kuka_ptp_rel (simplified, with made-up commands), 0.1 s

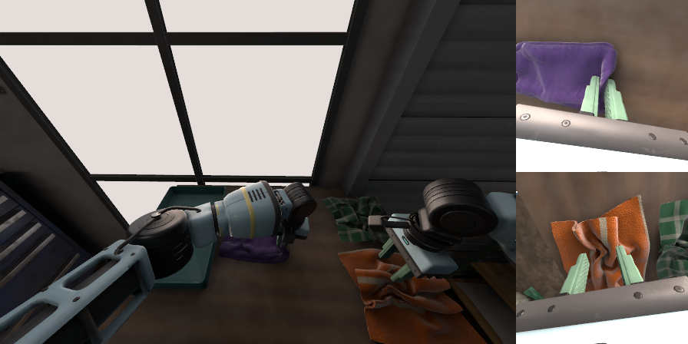R joints 115 72 -96 131 87 -86 -30, 371 -312 132, 0 1 -100, 100 -2 0, 41. L joints 94 -8 -86 63 66 -93 65, 492 -79 18, 1 11 -99, -11 -99 -11, 10. Torso joints 429. Base. Head 0 38. Camera 187 0 551, 79 0 -61, 0 -100 0

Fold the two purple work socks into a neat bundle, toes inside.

L: PTP_REL {A1 -0.05, A2 0.31, A3 -0.05, A4 0.54, A5 -0.16, A6 0.04, A7 0.22}
L: GRIP(5.6)
